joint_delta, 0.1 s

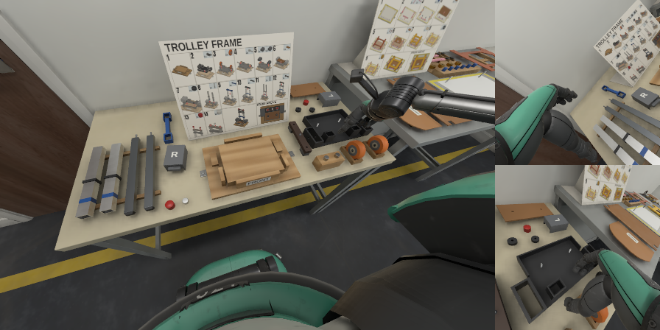R joints 54 101 -63 119 49 -57 103, 449 -495 858, 20 13 -97, 50 -87 -2, 49, tips 15 15 124, 24 78 126, 7 79 125, -10 41 66, -21 39 60. L joints 14 68 27 123 85 -76 3, 465 323 1063, 21 -13 -97, -88 40 -25, 96, tips 15 12 123, 21 -106 124, 4 -106 125, -13 -107 122, -28 -104 102. Torso joints 208. Base. Head -17 47. Camera 145 -23 1244, 51 -20 -83, -29 -95 5

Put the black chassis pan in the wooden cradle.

R516375548463491303538499t500500500i500500500m500500500r500500500l500499500 L496492508497494498477500
